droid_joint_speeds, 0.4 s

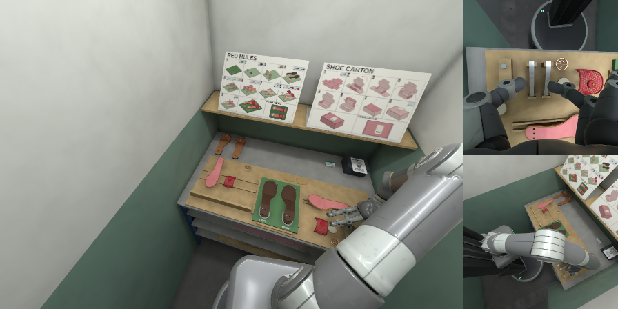R joints 47 53 5 92 -32 71 -134, 387 -357 886, -37 18 -91, 20 97 11, 40, tips 0 -40 166, 30 125 157, 0 22 160, -30 125 157. Torso joints 842. Base. Camera 18 169 1711, 67 10 -73, 15 -99 0

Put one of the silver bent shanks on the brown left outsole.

[0.03, 0.09, -0.02, -0.07, 0.00, -0.04, -0.02, 0.84, 0.000, 0.023, -0.005, 0.000, 0.000, 0.000, 0.000, -0.003, 0.001, 0.000, 0.000, 0.000, 0.000, 0.000, 0.000, 0.000]
